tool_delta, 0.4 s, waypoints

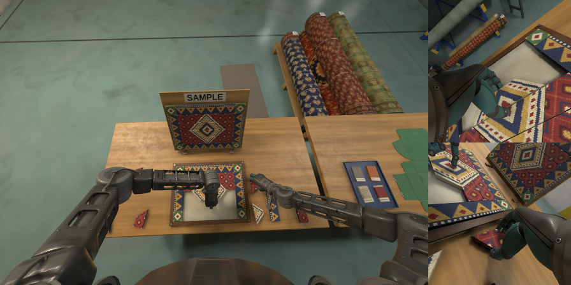R 242 871 78, 0 100 -1, -60 0 80, 47, tips 15 15 125, 24 77 126, 6 77 126, -10 40 66. L -27 859 12, -1 98 21, -4 -21 98, 51, tips 14 -13 124, 23 -79 125, 6 -80 125, -10 -43 56. Base. Head 0 69. Camera 1688, 0 93 36, 100 0 0

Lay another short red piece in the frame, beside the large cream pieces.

R500499499500500500484t501517498i499491499m500492499r500500495 L505504474500503487504t500502500i500498500m500498500r500501505 B500500500
